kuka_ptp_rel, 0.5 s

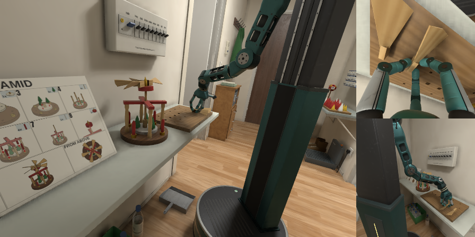R joints 58 8 63 -43 -52 -83, 253 -362 804, 20 -16 -97, 62 79 0, 20, tips 0 -19 153, 17 10 153, -14 8 153. Torso joints 842. Base. Camera 605 722 1112, -20 -92 -32, -98 18 9

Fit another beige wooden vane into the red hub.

GRIP(0.0)
SET_index({index_x -6.8, index_y -4.1, index_z 0.1})
SET_middle({middle_x 6.9, middle_y -3.7, middle_z 0.0})
